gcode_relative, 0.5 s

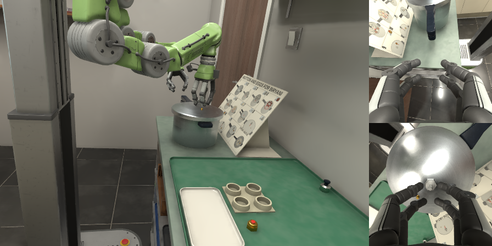R 437 77 173, 0 0 -100, 69 73 0, 27, tips 19 -21 147, 18 22 147, -18 15 145, -18 -16 145. L 403 443 152, 12 -66 -74, -99 -2 -14, 40, tips 18 28 147, 18 -28 147, -18 -28 146, -18 28 146. Base. Camera 163 -843 409, 21 92 -33, 98 -19 10

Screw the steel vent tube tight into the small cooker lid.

T1 G91 G1 X2.4 Y17.5 Z0.1 A0.2 B0.0 C60.8 S28.0
T1 M100 (middle) 0.0 1.6 0.4
T1 M100 (ring) 0.0 -1.1 0.6
T2 G91 G1 X0.0 Y0.0 Z0.0 A0.0 B0.0 C0.0 S39.9
